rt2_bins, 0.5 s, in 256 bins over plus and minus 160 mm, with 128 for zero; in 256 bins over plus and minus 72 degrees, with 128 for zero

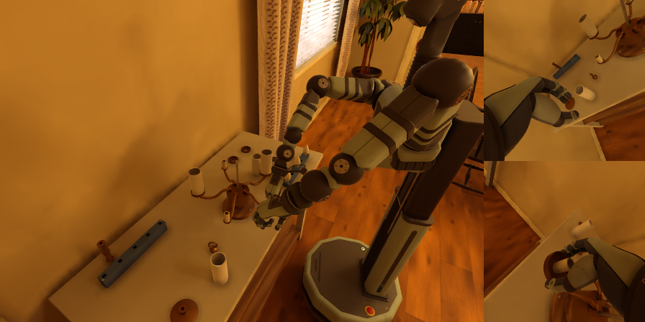R 448 192 904, 1 -1 -100, 26 96 -1, 53, tips 12 6 104, 20 71 105, 5 72 105, -8 36 47. L 422 462 1091, -1 0 -100, -100 0 1, 25, tips 12 -20 104, 20 -58 105, 6 -58 105, -8 -34 55. Base. Camera 362 908 1642, 23 -77 -60, -96 -27 -2

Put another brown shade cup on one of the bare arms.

0 128 128 127 128 128 128 135 128 128 128 128 128 128 128 128 128 128 129 128 128 128 128 128 128 128 174 128 128 128 128 128 128 128 128 128 128 128 128 128 128 128
